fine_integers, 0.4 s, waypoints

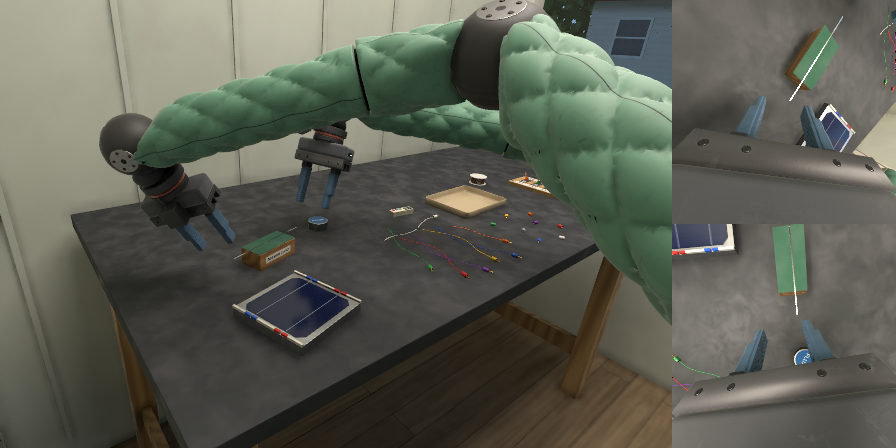R 952 143 96, -19 33 -92, 82 57 4, 50. L 880 365 77, 10 -50 -86, -58 -73 36, 50. Camera 189 493 412, 81 -43 -40, -45 -89 4
95204,14340,9609,-12815,-24822,-3035,5000,87976,36529,7701,25320,-7700,3439,5001

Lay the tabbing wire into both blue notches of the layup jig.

96317,16931,7517,-13871,-23754,-3072,5000,88090,33448,7297,23127,-12580,5127,5001
